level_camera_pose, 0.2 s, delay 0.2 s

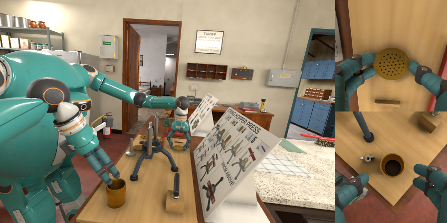R -151 264 396, 36 88 30, 63 0 -77, 67, tips 0 -42 146, 12 41 147, -12 41 147. L 85 367 790, 1 100 0, -100 1 6, 48, tips 0 35 145, 12 -31 146, -12 -30 146. Base. Camera 395, 2 22 97, 100 -7 0
R462566349536588530563500423067t500500500i500500500m500500500 L521592448501600500400501506048t500500500i500500500m500500500 B500500500

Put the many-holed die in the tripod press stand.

R462566349537588530563500423067 L522588446502600499400502504032t500492498i500506499m500505499
